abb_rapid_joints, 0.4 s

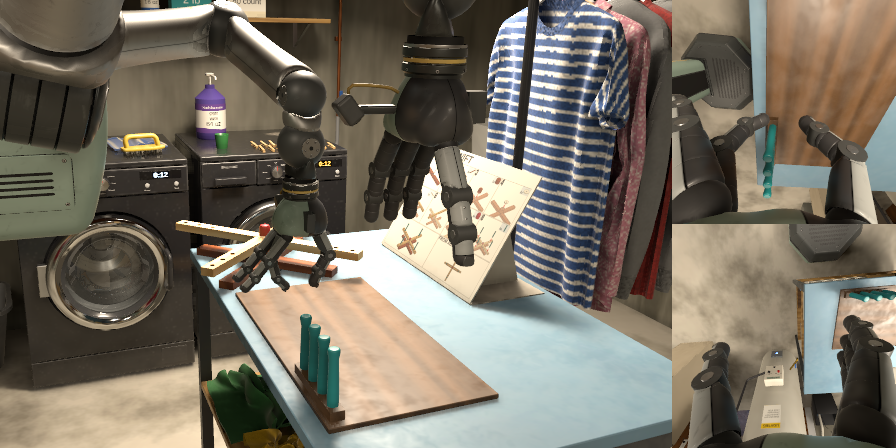R joints -14 133 24 125 -67 36 57, 415 -337 379, 0 0 -100, 0 100 0, 126, tips 0 -75 145, 23 74 147, 0 74 147, -23 74 147. L joints 98 31 -112 115 -72 -1 -7, 448 133 142, 0 1 -100, 100 1 0, 34, tips 0 27 145, 23 -101 131, 0 -25 147, -23 -100 131. Torso joints 798. Base. Camera 82 -922 580, 36 89 -29, 93 -37 2
T_ROB_R: MoveAbsJ [-13.8,133.3,24.5,124.8,-66.8,36.1,57.4], vmax, fine, tool0;
T_ROB_R: g_MoveTo 126.1;
T_ROB_R: Set_thumb [0.0,-75.3,145.1];
T_ROB_R: Set_index [23.0,73.6,146.7];
T_ROB_R: Set_middle [0.0,73.6,146.7];
T_ROB_R: Set_ring [-23.0,73.6,146.7];
T_ROB_L: MoveAbsJ [98.0,31.1,-111.7,114.9,-71.8,-1.3,-7.1], vmax, fine, tool0;
T_ROB_L: g_MoveTo 33.7;
T_ROB_L: Set_thumb [0.0,26.6,144.9];
T_ROB_L: Set_index [23.0,-100.5,131.1];
T_ROB_L: Set_middle [0.0,-24.8,146.6];
T_ROB_L: Set_ring [-23.0,-100.4,131.2];
Set_torso [798.4];
Set_base [0.0,0.0,0.0];

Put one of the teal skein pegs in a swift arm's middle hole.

T_ROB_R: MoveAbsJ [-13.7,133.3,24.6,124.8,-66.8,36.2,57.4], vmax, fine, tool0;
T_ROB_L: MoveAbsJ [99.0,17.5,-112.0,111.6,-69.4,0.8,3.2], vmax, fine, tool0;
T_ROB_L: g_MoveTo 34.0;
T_ROB_L: Set_index [23.0,-103.5,128.1];
T_ROB_L: Set_middle [0.0,-24.3,146.7];
T_ROB_L: Set_ring [-23.0,-103.1,128.6];
